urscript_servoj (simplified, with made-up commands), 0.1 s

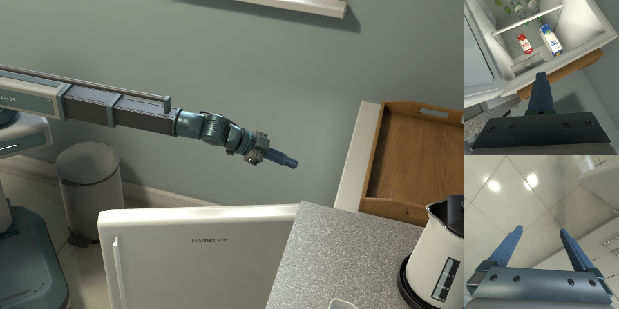R joints -14 155 190 0 -90 14, 775 5 744, 0 0 -100, 0 100 0, 80. L joints 47 119 148 -31 -34 8, 598 845 869, 37 80 -48, -72 57 40, 0. Torso joints 494. Camera 1568 128 1888, -67 37 -64, 46 89 3
right: servoj([-0.2361, 0.155, 0.190, -0.0004, -1.5716, 0.2360])
right: rq_move(0)
left: servoj([0.8121, 0.119, 0.148, -0.5343, -0.5851, 0.1434])
left: rq_move(255)
set_torso([0.494])

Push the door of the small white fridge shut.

left: servoj([0.7376, 0.111, 0.140, -0.6429, -0.6155, 0.2103])
left: rq_move(254)
